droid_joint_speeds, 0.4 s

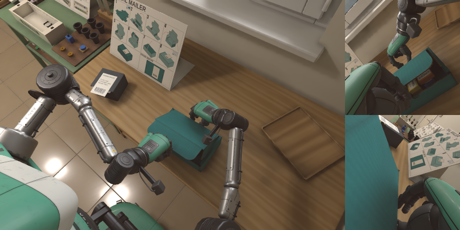R joints 72 16 -56 56 96 -64 -61, 622 15 61, 3 24 -97, 13 96 24, 17, tips 14 31 124, 24 63 125, 6 63 125, -10 40 66, -21 39 60. L joints 103 24 -93 130 46 -102 105, 416 -12 157, 16 2 -99, -98 -7 -17, 0, tips 15 -41 124, 22 -51 126, 5 -49 124, -12 -51 122, -27 -53 109. Torso joints 204. Base. Camera 267 -259 870, 33 39 -86, 65 -75 -9

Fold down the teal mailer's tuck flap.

[0.00, 0.00, 0.00, 0.00, 0.00, 0.00, 0.00, 0.82, 0.000, 0.000, 0.000, 0.000, 0.000, 0.000, 0.000, 0.000, 0.000, 0.000, 0.000, 0.000, 0.000, 0.000, 0.000, -0.09, 0.01, -0.09, -0.06, -0.11, 0.09, 0.00, 1.00, 0.000, 0.000, 0.000, 0.000, 0.000, 0.000, 0.000, 0.000, 0.000, 0.000, 0.000, 0.000, 0.000, 0.000, 0.000, 0.000, 0.000, 0.000, 0.000]
